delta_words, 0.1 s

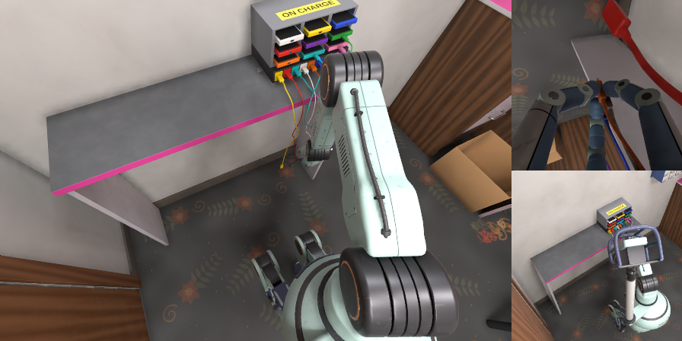R 232 892 541, 7 90 42, 6 -43 90, 10, tips 0 -4 145, 7 12 147, -18 11 147. Base. Head -25 62. Camera 1389, 0 88 47, 100 0 0

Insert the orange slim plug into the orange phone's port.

R up 2 near 17 close 1t500514492i489483491m500500500 B500500500 E501499
